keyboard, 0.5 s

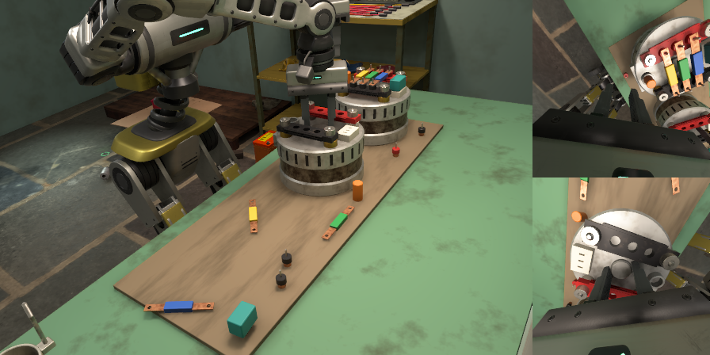R 67 374 804, 0 100 0, -100 0 9, 36. L 132 308 1087, 0 100 -1, 22 0 -98, 29. Base. Camera 1338, -5 52 85, 99 10 0

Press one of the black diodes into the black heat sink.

R> a22 s6 x9
